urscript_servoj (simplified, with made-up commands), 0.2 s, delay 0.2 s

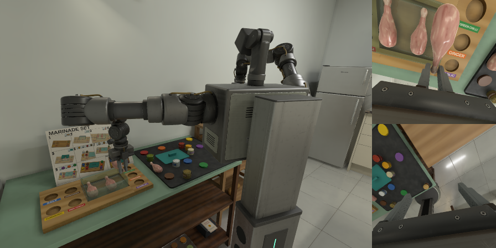R joints 133 25 -128 88 -75 39 145, 560 -278 1179, 0 0 -100, 0 -100 0, 110. L joints 106 86 -124 122 -74 -8 -33, 312 519 894, -1 -1 -100, 39 -92 1, 18. Torso joints 764. Base. Camera -564 490 1402, 90 -31 -30, -31 -95 3
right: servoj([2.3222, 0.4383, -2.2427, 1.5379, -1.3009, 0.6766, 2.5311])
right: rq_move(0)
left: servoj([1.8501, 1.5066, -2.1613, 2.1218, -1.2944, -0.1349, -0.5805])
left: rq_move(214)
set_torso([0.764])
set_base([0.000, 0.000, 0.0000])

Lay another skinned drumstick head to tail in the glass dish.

right: servoj([2.3235, 0.4390, -2.2418, 1.5408, -1.3012, 0.6755, 2.5333])
left: servoj([1.8467, 1.5288, -2.1547, 2.0957, -1.3011, -0.1387, -0.6703])
left: rq_move(237)
set_base([0.000, 0.000, 0.0001])
